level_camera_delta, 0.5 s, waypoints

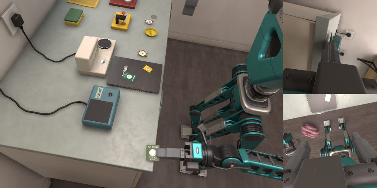R 160 291 512, 0 100 0, 15 0 99, 94. L 120 613 177, -98 18 8, -18 -98 1, 0. Camera 626, 8 83 55, 100 -9 0

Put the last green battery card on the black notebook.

R500500500 L487472515499500481500
